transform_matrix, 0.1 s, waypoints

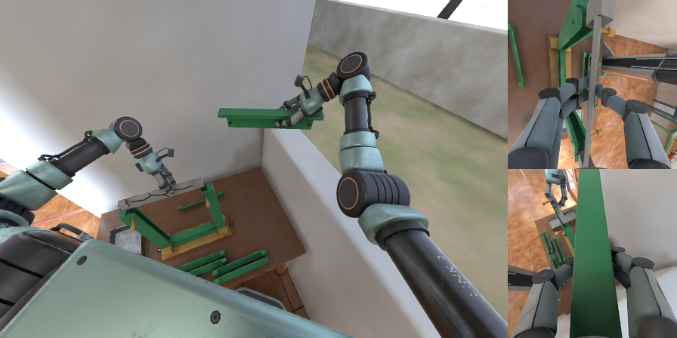R 620 88 648, -15 73 -66, 98 21 1, 14, tips 0 -15 145, 12 16 146, -12 16 146. L 367 416 458, -20 -42 -89, -70 -57 43, 2, tips 0 10 145, 12 -9 146, -12 -9 146. Base. Head 17 50. Camera 129 25 979, 61 19 -77, 29 -96 0
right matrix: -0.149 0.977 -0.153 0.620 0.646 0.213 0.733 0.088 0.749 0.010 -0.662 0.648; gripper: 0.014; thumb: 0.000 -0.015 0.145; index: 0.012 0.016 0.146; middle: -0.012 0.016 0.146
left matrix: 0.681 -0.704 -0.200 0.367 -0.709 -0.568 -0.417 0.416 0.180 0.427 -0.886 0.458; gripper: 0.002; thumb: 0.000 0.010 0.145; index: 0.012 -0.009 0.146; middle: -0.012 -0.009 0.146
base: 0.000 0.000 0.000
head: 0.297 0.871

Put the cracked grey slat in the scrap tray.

right matrix: -0.149 0.977 -0.153 0.619 0.644 0.213 0.734 0.088 0.750 0.010 -0.661 0.649; gripper: 0.000; thumb: 0.000 0.006 0.135; index: 0.012 -0.001 0.139; middle: -0.012 0.002 0.141
left matrix: 0.546 -0.816 -0.192 0.373 -0.820 -0.472 -0.323 0.495 0.173 0.334 -0.927 0.474; gripper: 0.000; thumb: 0.000 -0.011 0.134; index: 0.012 0.007 0.139; middle: -0.012 0.007 0.139
base: 0.000 -0.001 0.000
head: 0.282 0.873
